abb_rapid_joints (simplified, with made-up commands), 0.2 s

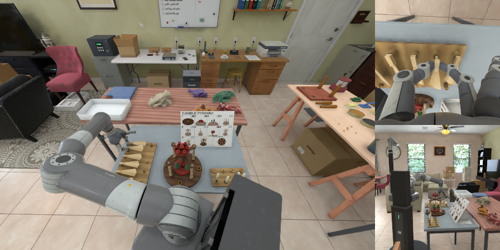R joints -21 76 -67 77 33 84 -8, 653 -208 71, -15 -16 -98, 47 -88 7, 7, tips 0 -18 176, 30 124 158, 0 12 178, -30 123 158. Torso joints 751. Base. Head -61 44. Camera -20 85 864, 35 -62 -70, -87 -49 0
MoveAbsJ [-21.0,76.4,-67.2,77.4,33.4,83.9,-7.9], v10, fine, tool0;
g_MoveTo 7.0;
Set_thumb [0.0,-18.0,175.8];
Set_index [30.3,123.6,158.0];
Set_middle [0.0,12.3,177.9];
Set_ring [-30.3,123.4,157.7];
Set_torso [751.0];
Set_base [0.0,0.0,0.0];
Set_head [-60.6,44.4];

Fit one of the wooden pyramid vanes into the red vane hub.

MoveAbsJ [-21.1,75.8,-67.4,77.4,32.4,84.6,-8.0], v50, fine, tool0;
g_MoveTo 0.0;
Set_thumb [0.0,7.0,162.8];
Set_index [30.3,116.6,164.0];
Set_middle [0.0,-22.7,156.9];
Set_ring [-30.3,115.4,163.7];
